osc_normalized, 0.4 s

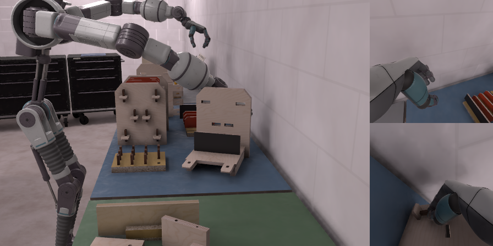R 894 -477 98, -15 -65 -74, 90 -40 16, 0, tips 20 48 152, 26 65 155, 8 54 84. L 808 358 413, -1 -47 -88, -100 2 -1, 42, tips 21 -27 153, 34 -89 154, 9 -89 154. Base. Camera 554 -2007 565, 6 96 -26, 100 -7 -1

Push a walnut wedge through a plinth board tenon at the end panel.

[0.003, 0.001, -0.003, 0.000, 0.000, 0.000, 1.00, 0.003, 0.008, -0.001, 0.000, 0.000, 0.000, 0.000, 0.000, 0.017, 0.000, 0.000, 0.000, 0.000, 0.000, 0.000, 0.29, 0.000, 0.000, 0.000, 0.000, 0.000, 0.000, 0.000, 0.000, 0.000, 0.000, 0.000, 0.000]
